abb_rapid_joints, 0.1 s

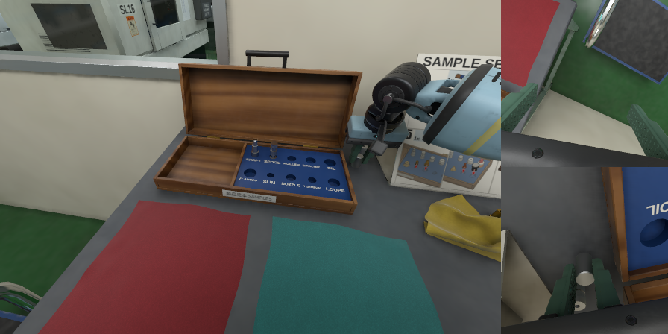R joints 128 46 -87 83 -101 86 -127, 654 -329 35, 25 -8 -97, 28 96 -1, 21. L joints 15 127 40 96 126 -99 29, 461 381 249, 0 0 -100, 0 100 0, 110. Torso joints 262. Base. Head -5 40. Camera 242 -8 372, 76 -7 -64, -9 -100 0
T_ROB_R: MoveAbsJ [128.1,46.4,-87.0,83.3,-101.4,86.0,-127.0], vmax, fine, tool0;
T_ROB_R: g_MoveTo 20.6;
T_ROB_L: MoveAbsJ [15.4,127.3,40.0,96.3,126.5,-98.5,28.7], vmax, fine, tool0;
T_ROB_L: g_MoveTo 110.0;
Set_torso [262.1];
Set_base [0.0,0.0,0.0];
Set_head [-5.0,40.0];

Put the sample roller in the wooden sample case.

T_ROB_R: MoveAbsJ [129.7,46.3,-86.2,83.5,-100.5,88.1,-127.1], vmax, fine, tool0;
T_ROB_R: g_MoveTo 14.9;
Set_base [-0.1,-0.2,0.0];
Set_head [-4.8,40.0];
